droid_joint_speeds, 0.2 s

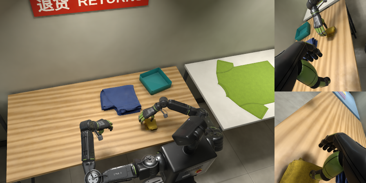R joints 60 23 -64 89 83 -66 -32, 472 24 86, 1 7 -100, 6 100 7, 68, tips 15 6 124, 21 88 125, 4 88 125, -12 89 121, -27 89 109. L joints 70 87 -54 100 126 -82 -54, 385 374 262, 3 -8 -100, -34 93 -9, 59, tips 15 -10 125, 21 -84 125, 4 -84 125, -13 -85 121, -28 -87 110. Torso joints 407. Base. Camera -410 591 1673, 57 -30 -77, -38 -92 8

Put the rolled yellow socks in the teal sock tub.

[0.00, 0.09, -0.01, 0.11, -0.02, -0.05, 0.04, 0.24, 0.000, -0.009, 0.000, 0.001, 0.006, 0.000, 0.000, 0.008, 0.000, 0.000, 0.011, 0.000, -0.001, 0.020, -0.010, 0.00, 0.00, 0.00, 0.00, 0.00, 0.00, 0.00, 0.38, 0.000, 0.000, 0.000, 0.000, 0.000, 0.000, 0.000, 0.000, 0.000, 0.000, 0.000, 0.000, 0.000, 0.000, 0.000, 0.000, 0.000, 0.000, 0.00]
